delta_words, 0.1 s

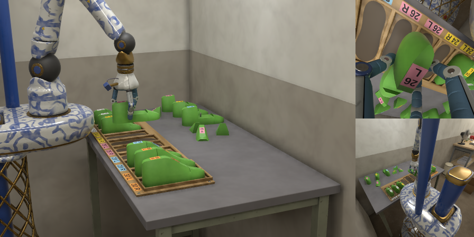R -193 469 1757, -2 100 6, -34 -7 94, 40, tips 0 -44 148, 16 12 146, -14 14 146. Base. Camera 1456, 0 27 96, 100 2 0

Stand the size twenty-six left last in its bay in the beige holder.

R up 1 near 1 tipaway 0 close 15t500525494i494484494m507483494 B500523500
